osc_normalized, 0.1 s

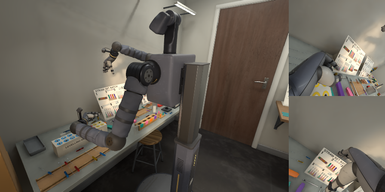R 587 38 438, 0 0 -100, 100 0 0, 96, tips 15 -12 123, 21 106 124, 4 106 125, -13 107 122, -28 104 102. L 500 225 157, -1 -99 -14, -100 1 1, 6, tips 15 -32 124, 16 -62 126, 6 -44 74, -10 -40 66, -21 -39 59. Base. Camera -343 685 603, 61 -73 -32, -76 -65 1

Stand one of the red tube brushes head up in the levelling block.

[0.000, 0.000, 0.000, 0.000, 0.000, 0.000, -1.00, 0.000, 0.000, 0.000, 0.000, 0.000, 0.000, 0.000, 0.000, 0.000, 0.000, 0.000, 0.000, 0.000, 0.000, 0.000, 0.004, -0.036, 0.099, 0.003, 0.083, -0.025, 0.88, 0.000, 0.000, 0.000, 0.000, 0.000, 0.000, 0.000, 0.000, 0.000, 0.000, 0.000, 0.000, 0.000, 0.000, 0.000, 0.000, 0.000, 0.000]
